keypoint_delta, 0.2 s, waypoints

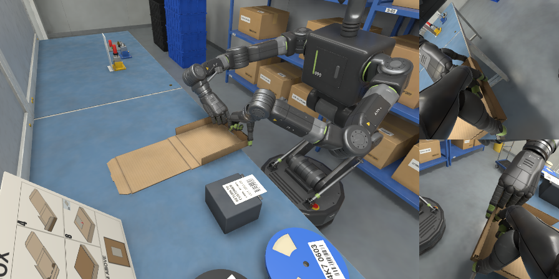R 67 560 820, 25 95 16, 56 -1 -83, 65, tips 15 -7 123, 13 102 124, 6 44 74, -10 41 66, -21 39 60. L 136 558 732, 1 100 0, 43 0 -90, 69, tips 15 11 123, 16 -103 125, 6 -43 74, -10 -40 66, -22 -39 59. Base. Camera 1386, 1 62 78, 100 -2 0

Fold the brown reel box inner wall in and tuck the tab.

R507502502506499489495499519t500500500i518488504m500500500r500500500l500500499 L495502493497498510502500480t500500500i485515500m500500500r500500500l500500500
